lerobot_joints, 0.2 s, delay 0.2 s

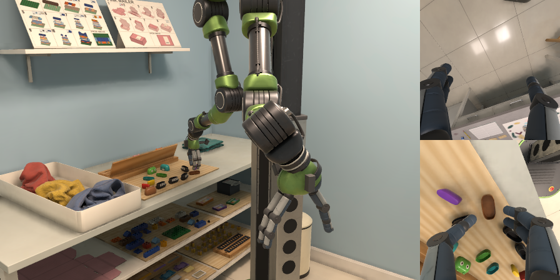R joints 82 -30 100 -5 -30 -172, 112 -436 60, 0 -1 -100, -6 100 0, 47, tips 0 -33 145, 12 31 147, -12 31 147. L joints 65 31 69 -39 -114 -77, 256 742 269, -1 0 -100, -100 0 1, 126, tips 0 75 145, 12 -74 147, -12 -74 147. Torso joints 815. Base. Camera 660 1354 632, -33 -92 -23, -94 34 -1
{"right_j1.pos": 82.1, "right_j2.pos": -30.4, "right_j3.pos": 100.3, "right_j4.pos": -5.3, "right_j5.pos": -30.1, "right_j6.pos": -171.9, "right_grip.pos": 37, "right_thumb_x.pos": 0.0, "right_thumb_y.pos": -32.6, "right_thumb_z.pos": 145.2, "right_index_x.pos": 11.5, "right_index_y.pos": 31.1, "right_index_z.pos": 146.6, "right_middle_x.pos": -11.5, "right_middle_y.pos": 31.2, "right_middle_z.pos": 147.0, "left_j1.pos": 65.2, "left_j2.pos": 30.8, "left_j3.pos": 69.5, "left_j4.pos": -39.5, "left_j5.pos": -113.6, "left_j6.pos": -77.1, "left_grip.pos": 100, "left_thumb_x.pos": 0.0, "left_thumb_y.pos": 75.2, "left_thumb_z.pos": 145.4, "left_index_x.pos": 11.5, "left_index_y.pos": -74.1, "left_index_z.pos": 146.5, "left_middle_x.pos": -11.5, "left_middle_y.pos": -74.1, "left_middle_z.pos": 146.5, "t1.pos": 815.0, "forward.pos": 0.0, "left.pos": 0.0, "turn_left.pos": 0.0}

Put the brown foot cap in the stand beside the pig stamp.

{"right_j1.pos": 81.0, "right_j2.pos": -30.8, "right_j3.pos": 100.6, "right_j4.pos": -7.0, "right_j5.pos": -30.1, "right_j6.pos": -169.7, "right_grip.pos": 37, "right_thumb_x.pos": 0.0, "right_thumb_y.pos": -31.8, "right_thumb_z.pos": 144.6, "right_index_x.pos": 11.5, "right_index_y.pos": 31.0, "right_index_z.pos": 146.7, "right_middle_x.pos": -11.5, "right_middle_y.pos": 31.1, "right_middle_z.pos": 147.1, "left_j1.pos": 64.9, "left_j2.pos": 31.7, "left_j3.pos": 67.3, "left_j4.pos": -39.2, "left_j5.pos": -113.0, "left_j6.pos": -76.2, "left_grip.pos": 100, "left_thumb_x.pos": 0.0, "left_thumb_y.pos": 75.2, "left_thumb_z.pos": 145.4, "left_index_x.pos": 11.5, "left_index_y.pos": -74.1, "left_index_z.pos": 146.5, "left_middle_x.pos": -11.5, "left_middle_y.pos": -74.1, "left_middle_z.pos": 146.5, "t1.pos": 815.1, "forward.pos": -2.8, "left.pos": -1.7, "turn_left.pos": 0.0}
